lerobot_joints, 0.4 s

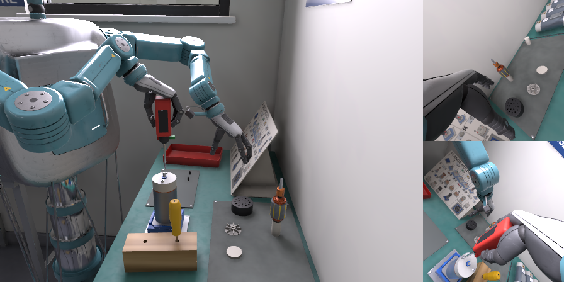R joints 75 6 -74 118 42 -96 65, 361 88 346, 3 3 -100, 84 55 4, 36, tips 15 19 124, 24 70 126, 6 70 125. L joints 86 54 -106 110 40 -57 77, 497 246 206, 0 0 -100, -100 -1 0, 96, tips 15 12 123, 24 -106 124, 6 -106 125. Torso joints 434. Base. Camera 832 -574 619, -40 83 -38, 90 44 1
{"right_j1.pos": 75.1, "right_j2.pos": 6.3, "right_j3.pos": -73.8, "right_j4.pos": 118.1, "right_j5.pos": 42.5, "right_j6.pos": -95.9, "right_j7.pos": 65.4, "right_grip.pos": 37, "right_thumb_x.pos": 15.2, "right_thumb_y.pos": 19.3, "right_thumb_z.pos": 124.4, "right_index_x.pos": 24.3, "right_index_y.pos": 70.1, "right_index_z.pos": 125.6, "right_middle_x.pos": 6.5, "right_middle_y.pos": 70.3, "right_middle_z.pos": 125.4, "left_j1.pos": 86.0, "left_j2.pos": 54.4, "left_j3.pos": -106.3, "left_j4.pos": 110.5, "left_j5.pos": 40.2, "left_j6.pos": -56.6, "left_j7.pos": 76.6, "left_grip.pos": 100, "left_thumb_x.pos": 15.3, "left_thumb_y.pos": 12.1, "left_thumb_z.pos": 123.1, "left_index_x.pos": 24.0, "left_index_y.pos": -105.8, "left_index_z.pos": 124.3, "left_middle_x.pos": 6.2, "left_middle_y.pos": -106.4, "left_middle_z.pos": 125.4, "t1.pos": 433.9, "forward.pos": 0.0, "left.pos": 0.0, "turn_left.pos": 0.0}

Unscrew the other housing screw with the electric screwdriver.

{"right_j1.pos": 73.3, "right_j2.pos": 7.0, "right_j3.pos": -75.3, "right_j4.pos": 118.1, "right_j5.pos": 40.4, "right_j6.pos": -93.9, "right_j7.pos": 65.1, "right_grip.pos": 22, "right_thumb_x.pos": 17.3, "right_thumb_y.pos": 50.4, "right_thumb_z.pos": 115.4, "right_index_x.pos": 22.3, "right_index_y.pos": 54.0, "right_index_z.pos": 121.3, "right_middle_x.pos": 5.7, "right_middle_y.pos": 54.7, "right_middle_z.pos": 119.8, "left_j1.pos": 86.0, "left_j2.pos": 54.4, "left_j3.pos": -106.3, "left_j4.pos": 110.5, "left_j5.pos": 40.2, "left_j6.pos": -56.6, "left_j7.pos": 76.6, "left_grip.pos": 100, "left_thumb_x.pos": 15.1, "left_thumb_y.pos": 12.0, "left_thumb_z.pos": 123.1, "left_index_x.pos": 24.0, "left_index_y.pos": -105.9, "left_index_z.pos": 124.3, "left_middle_x.pos": 6.7, "left_middle_y.pos": -106.4, "left_middle_z.pos": 125.4, "t1.pos": 433.9, "forward.pos": 0.0, "left.pos": -0.1, "turn_left.pos": 0.0}
